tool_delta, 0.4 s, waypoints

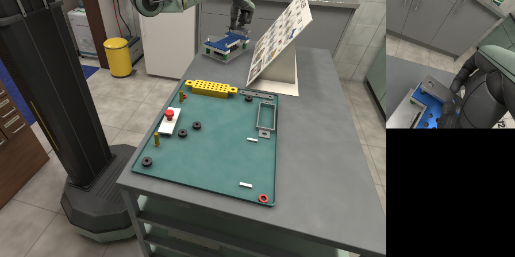R 214 398 1128, -2 100 0, 64 1 77, 8, tips 23 36 129, 24 74 130, 8 53 77, -13 51 67. Camera 1370, 1 68 74, 100 -1 0

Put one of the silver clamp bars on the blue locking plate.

R500500506500500500492t500516492i503485492m500501499r500501500
